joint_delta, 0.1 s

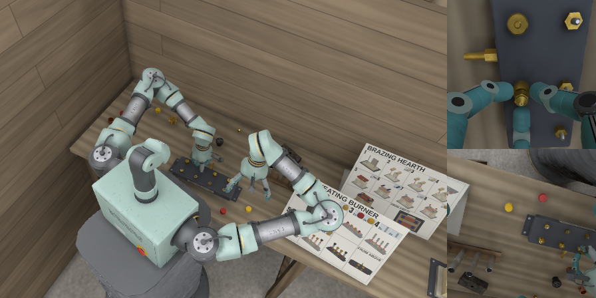R joints 103 41 -69 128 -114 135 133, 343 -171 1159, 0 0 -100, 0 100 0, 142, tips 0 -82 147, 71 41 147, -71 41 147. L joints 98 27 -115 119 -117 80 -70, 406 98 918, 0 0 -100, -75 -67 0, 20, tips 0 18 147, 15 -9 147, -16 -9 147. Torso joints 404. Base. Camera -267 -413 2232, 50 31 -81, 63 -77 10

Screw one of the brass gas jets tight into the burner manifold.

L460515552500462561852501t500500500i500500500m500500500 B500500500
